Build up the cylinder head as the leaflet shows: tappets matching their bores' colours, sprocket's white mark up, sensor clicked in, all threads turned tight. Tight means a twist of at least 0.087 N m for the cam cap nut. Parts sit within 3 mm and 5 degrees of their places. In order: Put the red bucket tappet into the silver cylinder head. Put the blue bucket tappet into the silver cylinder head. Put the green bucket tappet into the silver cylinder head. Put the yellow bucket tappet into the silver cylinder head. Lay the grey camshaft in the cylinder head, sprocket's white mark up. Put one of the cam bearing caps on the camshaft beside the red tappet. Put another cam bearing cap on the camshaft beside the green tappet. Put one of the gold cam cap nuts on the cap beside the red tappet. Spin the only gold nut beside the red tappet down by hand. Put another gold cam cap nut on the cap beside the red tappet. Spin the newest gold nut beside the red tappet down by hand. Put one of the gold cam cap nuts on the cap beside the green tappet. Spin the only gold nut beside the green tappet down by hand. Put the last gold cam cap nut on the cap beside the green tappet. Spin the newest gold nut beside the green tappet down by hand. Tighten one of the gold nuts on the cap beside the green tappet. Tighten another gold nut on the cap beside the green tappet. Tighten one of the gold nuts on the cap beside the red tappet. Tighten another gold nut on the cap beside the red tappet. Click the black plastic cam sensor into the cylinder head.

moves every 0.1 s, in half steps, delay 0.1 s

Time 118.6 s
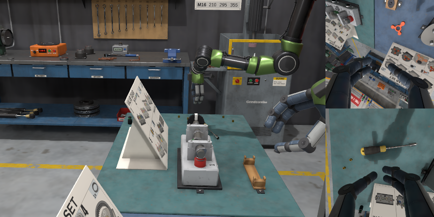C518 R541608614500600499525499403014t500484645i512515646m488515646e630553581 L555554383440572535497542409036t500527645i512474646m488474646e627550443

R485572611502530501500
R484572605502526501500
R487570595503522500500
R490566574503516500500
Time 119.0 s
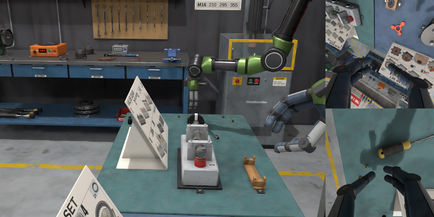C518 R538620633500600499507499400018t500482646i512516646m488517646e620550587 L555554383440572535497542409036t500527645i512474646m488474646e627550443

R494560552502510501500
R497540528502506501500
R499518512
hold
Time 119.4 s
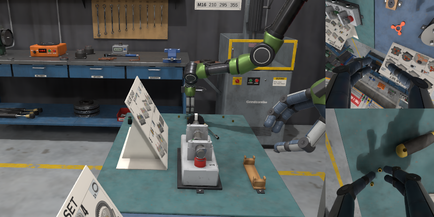C518 R537631644500600499499499400018t500482646i512517646m488517646e611547594 L555554384440572535497542409036t500527645i512474646m488474646e627550443

hold
hold
hold
R502500501
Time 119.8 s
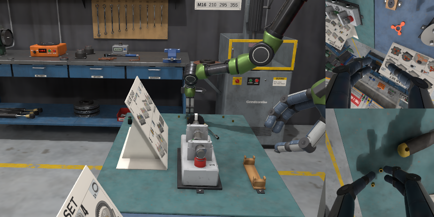C518 R536632644500600500498500400018t500482646i512517646m488517646e610546594 L555554383440572535497542409036t500527645i512474646m488474646e627550444

R502510501
R503526500500498500500
R501538498500496500500
R501538498
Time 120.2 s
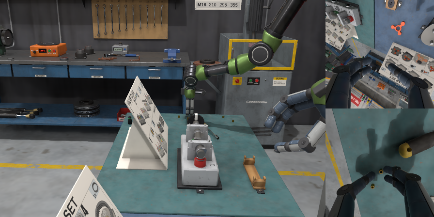C518 R537634644500600500499500400018t500482646i512517646m488517646e610546594 L555554383440572535497542409036t500527645i512474646m488474646e627550443

R501528498
R503516500
hold
hold
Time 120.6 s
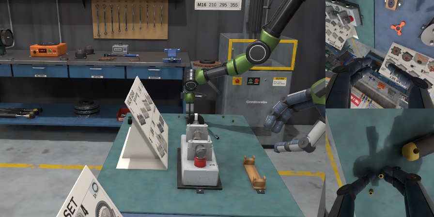C518 R536639644500600500500500400018t500482645i512517646m488517646e607545595 L555554383440572535497542409036t500527645i512474646m488474646e627550443

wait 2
Rt500505500i500496500m500495500
R503502500
Ri500495500
Rt500505500i500495500m500495500
